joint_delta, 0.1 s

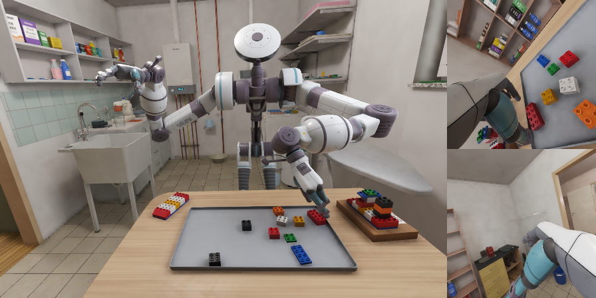R joints 22 59 46 136 -139 78 -99, 567 -548 495, 82 20 -54, 45 -80 39, 119, tips 21 -14 152, 30 130 154, 6 130 155. L joints 95 39 -86 110 32 -105 74, 711 178 64, -10 40 -91, -96 -27 -2, 52, tips 22 -8 153, 21 -107 155, 9 -54 92. Torso joints 469. Camera 1380 -53 482, -95 -12 -29, -11 99 -5

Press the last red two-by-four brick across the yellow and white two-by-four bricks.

Rt500500500 L482496494487483511506494t500496500i500505500m500500500
